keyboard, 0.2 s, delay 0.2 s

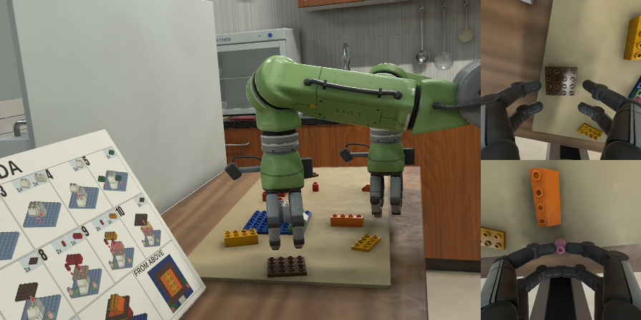R 269 338 994, 0 100 0, 34 0 94, 10, tips 18 -13 130, 18 13 130, -18 5 126, -18 -6 127. L 52 306 810, 0 100 0, 5 0 100, 59, tips 18 40 142, 18 -36 136, -18 -35 136, -18 35 136. Base. Camera 366, -2 20 98, 100 8 0

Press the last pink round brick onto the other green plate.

R> a25 r7 w16 q5 x10 thumb 0 -2 1 index 0 3 2 middle 0 3 1 ring 0 -3 1 L> x11 thumb 0 -2 4 index 0 6 -1 middle 0 6 -1 ring 0 -6 -2
